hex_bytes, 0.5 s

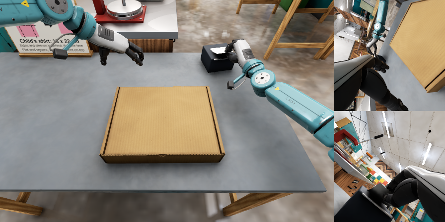R 248 377 598, -15 56 81, -11 -83 55, 0, tips 15 40 123, 21 51 124, 4 51 124. L -146 325 458, -3 93 38, -100 -1 -5, 96, tips 15 12 123, 21 -106 124, 4 -106 125. Base. Head 0 52. Camera 487, 0 79 62, 100 0 0

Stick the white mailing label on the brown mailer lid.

7FF87D7A0800800800FFF800800800800800800800800800800800800800800800018800800800800800800800800800800800800800800
